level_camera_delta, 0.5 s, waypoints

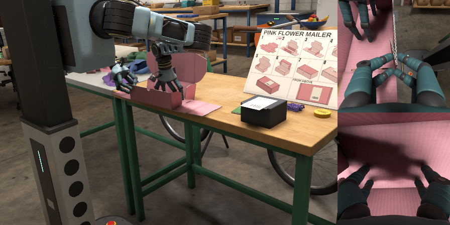R -27 446 1404, 9 99 7, -70 1 72, 106, tips 18 -58 130, 19 64 129, -19 57 131, -19 -56 131. L -204 414 1450, 49 71 -51, -72 0 -69, 3, tips 18 12 128, 19 -8 127, -19 -7 127, -19 6 125. Base. Camera 1282, -3 35 94, 100 7 0

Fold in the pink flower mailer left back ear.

R500511501502501500485t501513503i500494501m500501500r500499500 L459501574513518484519t500508503i500489504m500495504r500508507 B500500500
